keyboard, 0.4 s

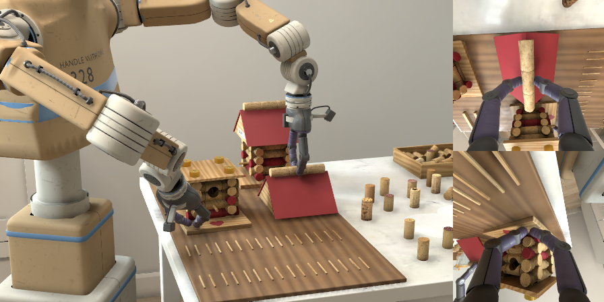R -83 622 1535, 20 75 63, -95 1 30, 3, tips 0 -10 146, 0 10 146. L 161 550 1687, 0 100 0, 23 0 -97, 15, tips 0 15 145, 0 -16 146. Base. Camera 658, 0 29 96, 100 1 0

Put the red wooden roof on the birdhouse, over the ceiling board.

R> z4 thumb 0 -1 1 L> a3 r72 s1 e3 x15
